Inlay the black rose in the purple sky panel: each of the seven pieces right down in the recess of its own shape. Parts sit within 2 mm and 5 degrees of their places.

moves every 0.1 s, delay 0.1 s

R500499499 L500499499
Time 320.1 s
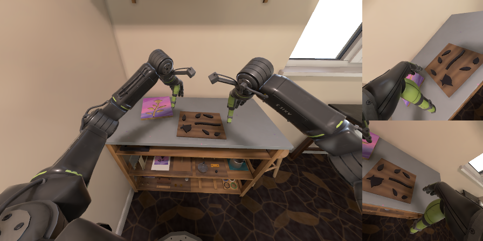C540 R553578354501600499532500595096t515488623i521606624m504606625r487607622l472604602e596558282 L495577381501600501469501405096t515512623i521394624m504394625r487393622l472396602e431570324

B503501497
B509504489
L501499500 B519508477
B528511466
B536514457
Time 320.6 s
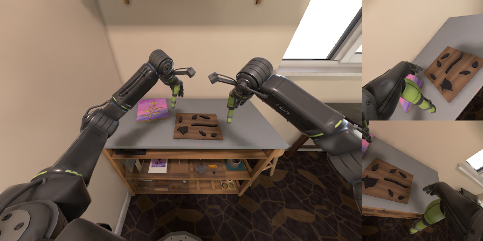C540 R553577355501600500532500595096t515488623i521606624m504606625r487607622l472604602e596558283 L495576382501600501469501405096t515512623i521394624m504394625r487393622l472396602e430570324

R501501501 B543516450
B548517443
B551518439
B553519438
B553519438
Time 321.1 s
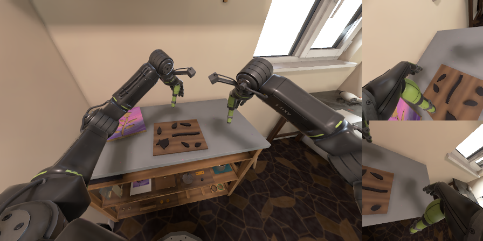C540 R553578354501600499532500595096t515488623i521606624m504606625r487607622l472604602e595558281 L495577381501600500469500405096t515512623i521394624m504394625r487393622l472396602e430570320

B551518440
R501498498 B547517444
B541515451
B534512459
B526510469
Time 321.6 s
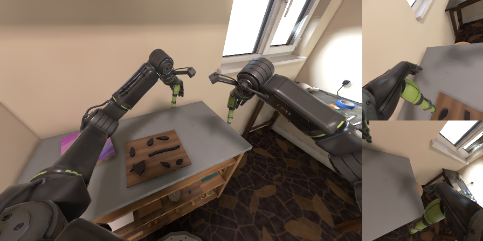C540 R553578353501600499532501595096t515488623i521606624m504606625r487607622l472604602e596558280 L495577380501600500469500405096t515512623i521394624m504394625r487393622l472396602e430570320

B517507479
B507503490
hold
hold
hold
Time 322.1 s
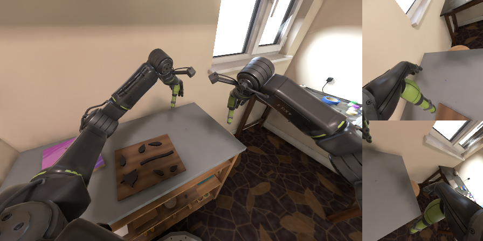C540 R552577353501600500532500595096t515488623i521606624m504606625r487607622l472604602e597558281 L495576380501600501469501405096t515512623i521394624m504394625r487393622l472396602e431570324

L501501501
hold
hold
hold
hold
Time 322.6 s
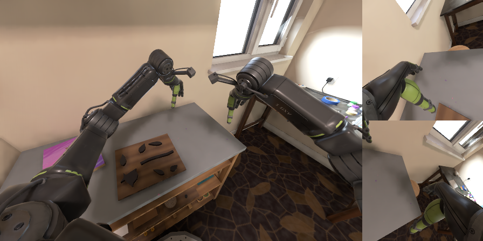C540 R553578354501600499532501595096t515488623i521606624m504606625r487607622l472604602e596558282 L495577381501600500469500405096t515512623i521394624m504394625r487393622l472396602e431570324

hold
hold
hold
Li501500500m501500500r500516501l500505502
Li502500500r500543492l502529507
Li502500500m502500500r502561465l506557491
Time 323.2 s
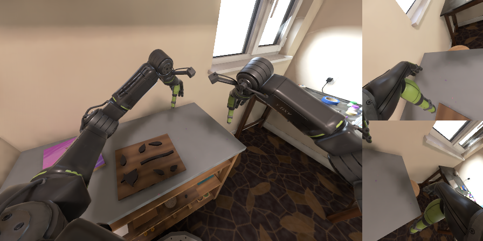C540 R553578354501600499532500595096t515488623i521606624m504606625r487607622l472604602e596558282 L495577381501600500469501405096t515512623i522395624m505394625r487415622l472406607e431570324

Lr503546448l507557463
Ll504531455
Ll500507469
Ll500500490
Lr500499496l501499495
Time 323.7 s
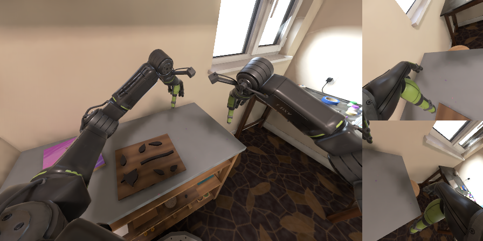C540 R553578354501600499532500595096t515488623i521606624m504606625r487607622l472604602e596558282 L495577381501600500469501405096t515512623i523394624m506394625r490460570l478462563e431570324

L500499498
L497500498501502501500r500500498l500499499
L492501497501505503500r500500499l500500499e491498498
L487502495501508504500l500501500e483495496
L483503493502510505500l501500500e478495494
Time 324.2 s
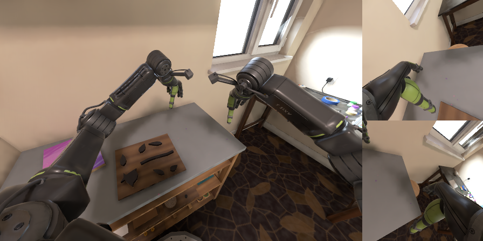C540 R553578354501600499532500595096t515488623i521606624m504606625r487607622l472604602e596558282 L492577380498600501464500407096t515512623i523394624m506394625r490460566l479461559e429570324

L478506490502512507500e473495491
L474508487502515508500e468493488
L471511484501517508500e465491485
L468514480500518508500e463492481
L466516476499519508500e462491477
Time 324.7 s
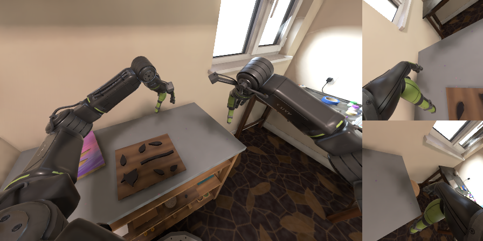C540 R553578354501600499532500595096t515488623i521606624m504606625r487607622l472604602e596558282 L478583374485599507440497420096t515512623i523394624m506394625r490460566l479461560e413566318

L464519471497519508500e460490472
L464520466496519506500e462490469
L465521462495519504500e462490464
L466521458494518503500e464489461
L469520455493517500500e467490458
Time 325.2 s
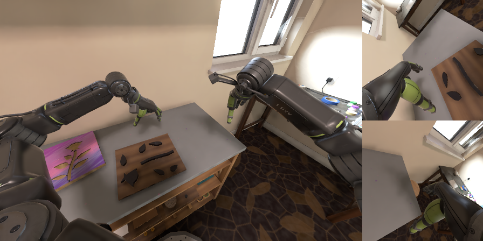C540 R553578354501600499532500595096t515488623i521606624m504606625r487607622l472604602e597558282 L458594357476597509417484447096t515512623i523394624m506394625r490460566l479461560e391561301

L474519453493515498500e472493457
L479516452494513496500
L483514453494511494500
L488511456494509493500
L492508460495507492500
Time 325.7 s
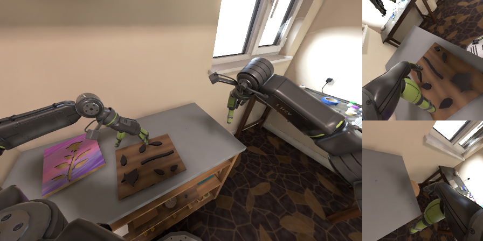C540 R553578354501600499532500595096t515488623i521606624m504606625r487607622l472604602e597558282 L446604331484599504405485472096t515512623i523394624m506394625r490460566l479461560e377556276

L495505464497505492500e490499465
L498503469498504492500
L500501476498503493500
L501501481498502495500
L501500487499501497500
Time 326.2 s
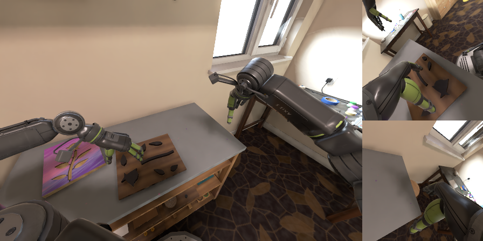C540 R553578355501600499532500595096t515488623i521606624m504606625r487607622l472604602e597558282 L445607315498600501402498481096t515512623i523394624m506394625r490460566l479461560e373554258

L501499494
hold
hold
hold
L500499498
L500501498500500499500t500491501i500512501m500509500
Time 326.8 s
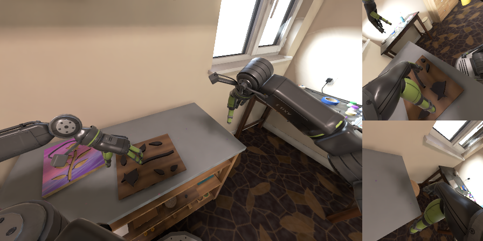C540 R553578355501600499532500595096t515488623i521606624m504606625r487607622l472604602e597558282 L445607313500600500402500481096t515512623i523394624m506394625r490460566l479461560e372554255

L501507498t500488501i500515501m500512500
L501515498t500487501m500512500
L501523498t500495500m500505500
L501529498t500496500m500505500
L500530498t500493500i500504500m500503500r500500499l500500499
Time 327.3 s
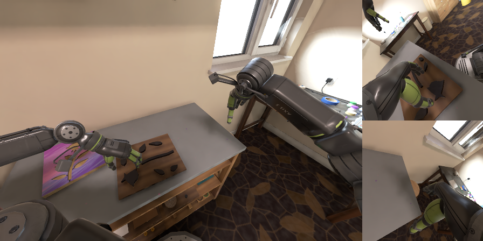C540 R553578355501600499532500595096t515488623i521606624m504606625r487607622l472604602e597558282 L446614312501600500402500482075t515499624i523409625m506407625r490460566l479461560e372553256

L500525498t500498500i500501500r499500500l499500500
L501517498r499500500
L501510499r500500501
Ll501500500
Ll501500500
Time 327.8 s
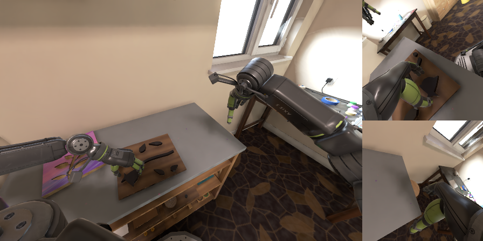C540 R553578354501600499532500595096t515488623i521606624m504606625r487607622l472604602e597558282 L446627312501600500402501482070t515496624i523411625m506410625r490460566l478461560e373553259

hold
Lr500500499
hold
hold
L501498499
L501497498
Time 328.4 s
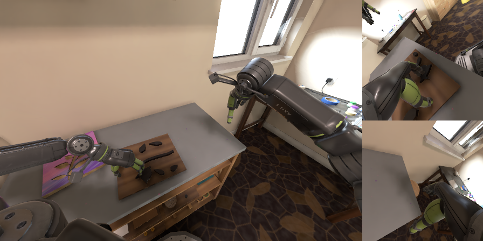C540 R553578355501600499532500595096t515488623i521606624m504606625r487607622l472604602e597558282 L446627312501600500402501482071t515496624i523411625m506410625r490460566l479461560e373553259

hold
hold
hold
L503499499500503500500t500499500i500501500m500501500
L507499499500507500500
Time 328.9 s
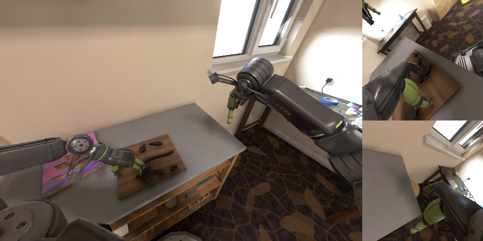C540 R553578355501600499532500595096t515488623i521606624m504606625r487607622l472604602e597558282 L446626312501600500402501482071t515496624i523411625m506410625r490460566l479461560e373553259

L511499499501513500500m500501500
L514500498501518500500
L518500497500522500500
L519499497500524500500
L518499498501522500500
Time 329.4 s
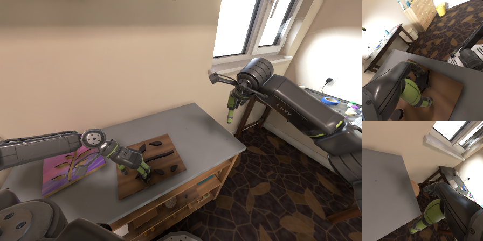C540 R553578355501600499532500595096t515488623i521606624m504606625r487607622l472604602e597558282 L453627311501600500401501514069t515495624i523411625m506411625r490460566l479461560e375556270

L515499498501518500500
L510499498500512500500
L506499498500508500500
hold
hold
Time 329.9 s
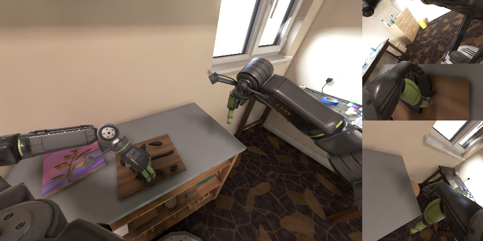C540 R553578354501600499532500595096t515488623i521606624m504606625r487607622l472604602e597558282 L459627311501600501408500539069t515495624i523411625m506411625r490460566l479461560e379559281

hold
L501504499
L501509499500500501500
L500510498
L500508498t500494500i500506500m500506500
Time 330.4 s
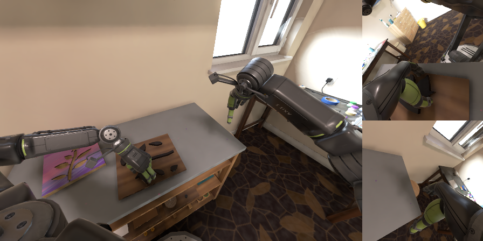C540 R553578354501600499532500595096t515488623i521606624m504606625r487607622l472604602e597558282 L459629311500600501408500539069t515495624i523411625m506411625r490460566l479461560e379560282

L501506499t500488500i500512500m500512500
L501504499t500488500i500511500m500512500
Lt500496500i500501500m500501500
Lt500492499i500502500m500501499r500500498l500500498
Lt501486498i500504499m500504498r500500497
Li500506500m500506499r500500497l501500497
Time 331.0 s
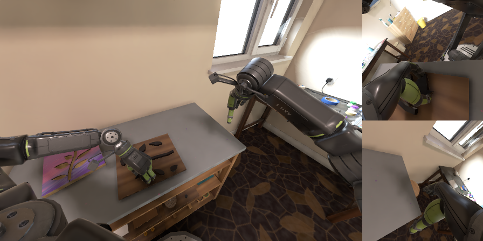C540 R553578354501600499532500595096t515488623i521606624m504606625r487607622l472604602e597558282 L459632311500600501408500539052t515486624i523420625m506419625r490460565l479461558e380560283

Lt501486498i500509499m500509498r500500497
Lm500509499r500500497l501499498
Lr500500497l500500498
Lr500500497l500500498
L500498499
L500493499r500499497l500499498
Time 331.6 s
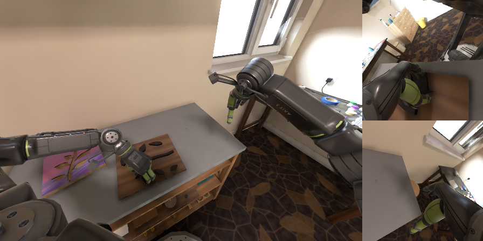C540 R553578354501600499532500595096t515488623i521606624m504606625r487607622l472604602e597558282 L459632311500600501408500539051t515486624i524421625m507420625r490460559l479461554e379560283

L500486499
L496479501500497500500
L489474504500492500500r499499499l500499499
L476476510500483500500
L463482516500475500500e485491460
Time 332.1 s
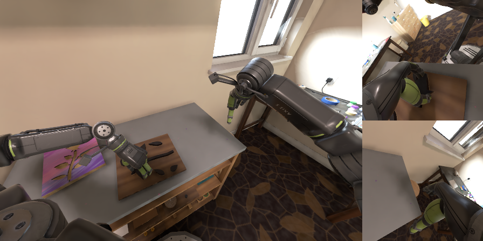C540 R553578354501600499532500595096t515488623i521606624m504606625r487607622l472604602e597558282 L453622313500600501403500526051t515486624i524421625m507420625r490459557l478459552e376557274

L456489519500471500500r500498499l500499499e488494458
L455495519500470500500e491497461
L455498520500470500500e494495465
L454499520500470500500
L454499519500469500500
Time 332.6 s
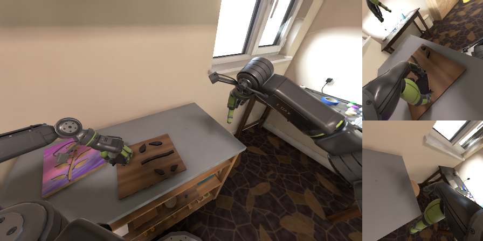C540 R553577355501600499532500595096t515488623i521606624m504606625r487607622l472604602e597558282 L430619323501600500403501475051t515486624i524421625m507420625r490457556l478458551e372555257

L454499519500469501500
L454499519500470501500
L455499519501470501500
L455498519501469500500
L454498519500469500500e500498495
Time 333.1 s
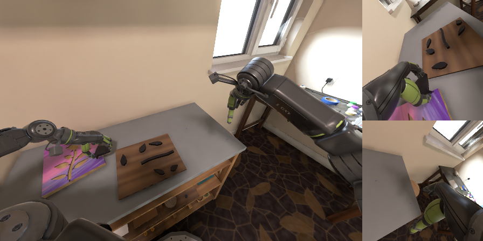C540 R553578355501600499532500595096t515488623i521606624m504606625r487607622l472604602e597558282 L405619334501600500433501426051t515486624i524421625m507420625r490457556l478458551e372551247

L454499519500470501500t502485498
L455499520501470501500
L455499520501470501500
L455499519500470501500
L455501519500469501500
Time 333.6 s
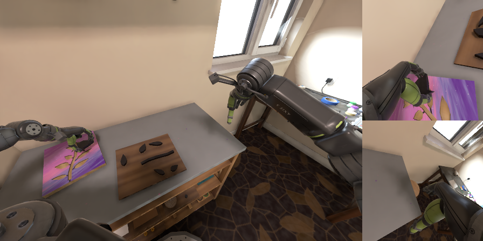C540 R553578355501600499532500595096t515488623i521606624m504606625r487607622l472604602e597558282 L379619345501600501485501401051t516486624i524421625m507420625r490457556l478458551e372549248

L457503519501470501500
L464506516501475501500
L473508512500481501500
L485509506500489501500
L495508502500496501500
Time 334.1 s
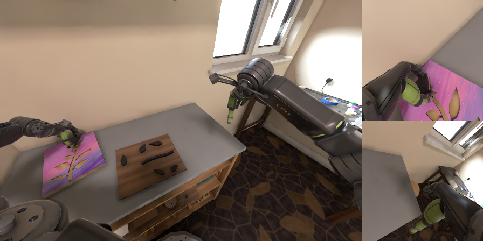C540 R553578354501600499532500595096t515488623i521606624m504606625r487607622l472604602e597558282 L359623354501600501531501405051t516486624i524421625m507420625r490457556l478458551e373548257

L499506500
L501503499
hold
L501499499
L500499499501499500500
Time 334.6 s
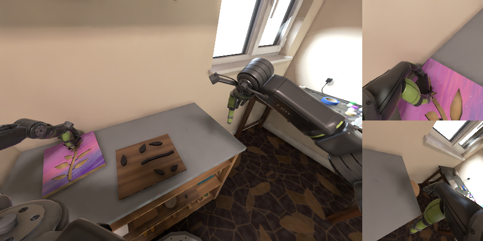C540 R553578354501600499532500595096t515488623i521606624m504606625r487607622l472604602e597558282 L358626354500600501533501405051t516486624i524421625m507420625r490457556l478458551e373549260

hold
L501498499500500500500
hold
hold
hold
L501500498499500501500
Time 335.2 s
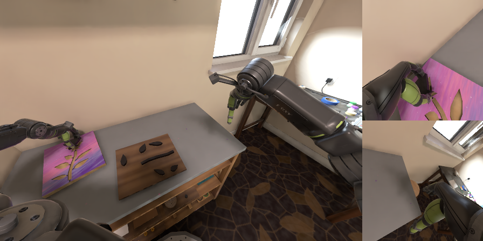C540 R553578354501600499532500595096t515488623i521606624m504606625r487607622l472604602e597558282 L358626354501600502533501406051t516486624i524421625m507420625r490457556l478458551e373549260

L501503497499500502500
L501504498499500502500
L501504498
L501504498
L501504499
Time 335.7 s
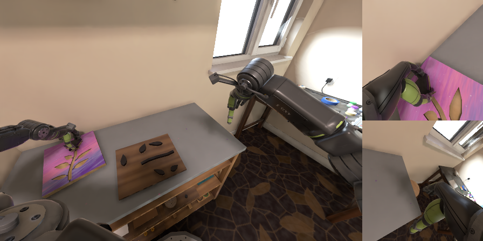C540 R553578354501600499532500595096t515488623i521606624m504606625r487607622l472604602e597558282 L358628354498600500533501406051t516486624i524421625m507420625r490457556l478458551e373549260

L501504499
L501504499
L500503499t500485498
hold
hold
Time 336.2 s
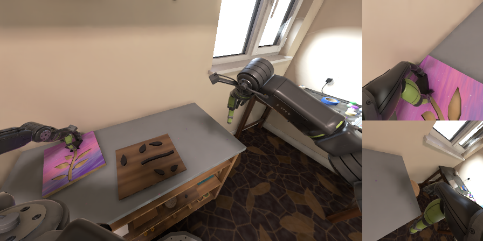C540 R553578354501600499532500595096t515488623i521606624m504606625r487607622l472604602e597558282 L358631354498600500533501406050t516486624i524421625m507420625r490457556l478458551e373550262

hold
Lt500489499i500505500m499505499
Lt500496500i500502500m500502500
Lt500501500i500499500m500499500
Lt500503500i500496500m500497500
Lt500504500i500494500m500495500
Li500495500
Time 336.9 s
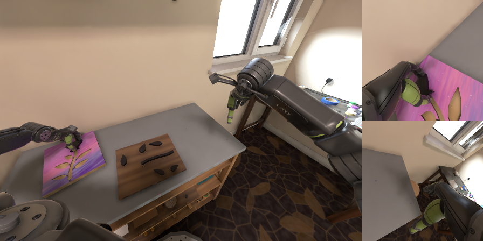C540 R553578355501600499532500595096t515488623i521606624m504606625r487607622l472604602e597558282 L358631354498600501533501406054t515489624i524420625m507419625r490457556l478458551e373550262

Li500496500m500496500
Li500497500m500497500
L501499499m500497500
L501493499
L503486499i500498500
L513480500m500501500r500501502l500501501
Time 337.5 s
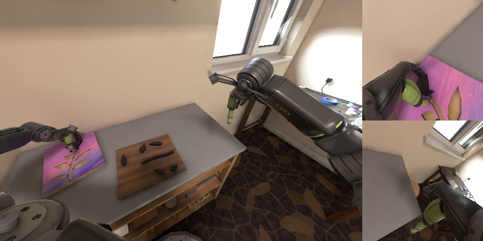C540 R553578355501600499532500595096t515488623i521606624m504606625r487607622l472604602e597558282 L358630354498600500533501406063t515492624i524415625m507413625r490457556l478458551e373550261

L527478500500501500500t500494500i500507500m500506500r500503510l501503509e499499492
L543482500500503500500t500488500i500513500m500512500e499502494
L555488500500504499500t500488500i500512500m500512500
L561494501500504499500t500498500i500501500m499501500l500500501
L562498501499503500500t500494499i500503500m499502500r500500499l500500499
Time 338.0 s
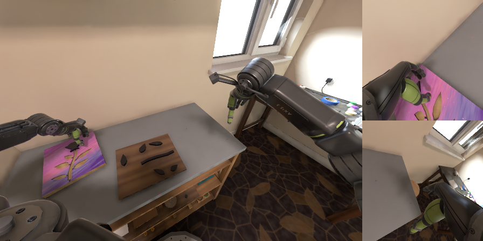C540 R553578354501600499532500595096t515488623i521606624m504606625r487607622l472604602e597558282 L375621355499600501530501405042t515482624i524425625m507424625r490460565l479461559e373549258

L562499501499503500500t500501500i500501500m500501500r500500501l501500500
L562499501500504499500t500495499i500504499m500505499r500500499l501500499
L562499501500504499500t500499500i500501500m500503500r500500501l500500501
L561499501500504500500t500496500i500501500m500501500r500500499l499500500
L562499501500504500500t500502501i500498501m500499501r500500501l500500501
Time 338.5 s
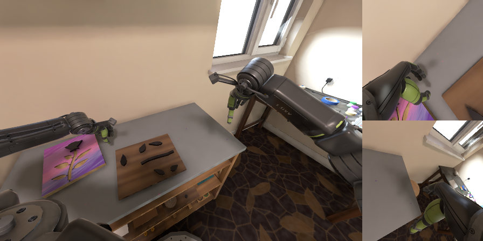C540 R553578354501600499532500595096t515488623i521606624m504606625r487607622l472604602e597558282 L409620356499600500524501403035t515478624i524428625m506427625r490460565l479461559e375553269

L562499501500504499500t500496500i500502500m500502500r500500499l501500499
L561499500500504499500t499501500i500500501m500501500r500500501l501500500
L561499501500504500500
L561501501500504500500i500499500e529518543
L560503501500503500500t500501500e532514542
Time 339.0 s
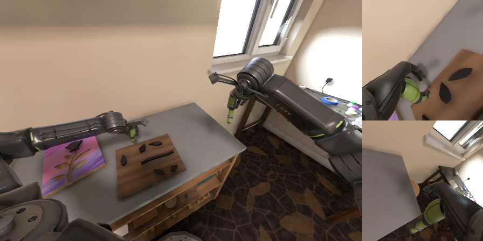C540 R553578354501600499532500595096t515488623i521606624m504606625r487607622l472604602e597558282 L442621357500600500517501401034t515477624i524428626m506428625r490460566l479461559e383563289

L549506500500503500500e530514533
L537509499
L521510499
L509509499500501499500
L503505498
